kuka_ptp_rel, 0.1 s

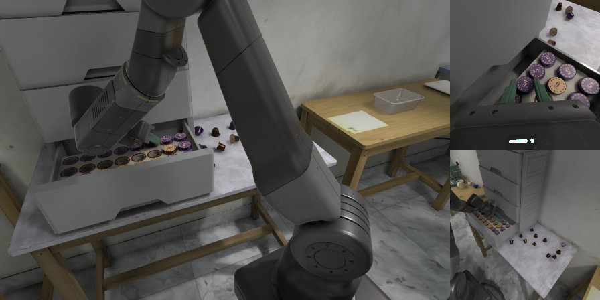R joints -43 39 93 -49 63 -57, 550 193 137, 43 -53 -73, -78 -63 0, 37. Torso joints 324. Base. Camera -117 287 536, 74 -37 -57, -45 -89 -1

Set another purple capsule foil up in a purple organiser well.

GRIP(51.6)
